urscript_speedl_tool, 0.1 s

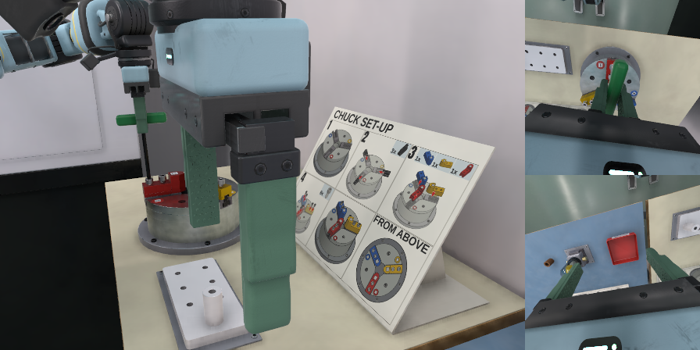R -22 113 217, 0 100 0, -36 0 93, 110. L -252 163 846, 1 100 -1, -25 1 97, 17. Base. Camera 413, -1 31 95, 100 2 0

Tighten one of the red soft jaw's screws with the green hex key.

speedl(in_tool([0.000, 0.000, 0.000, 0.00, 0.00, 0.00]), a=5) # right
rq_move(0) # right
speedl(in_tool([0.000, 0.001, -0.010, -0.01, 0.01, 1.91]), a=5) # left
rq_move(255) # left
set_base([0.000, 0.000, 0.00])
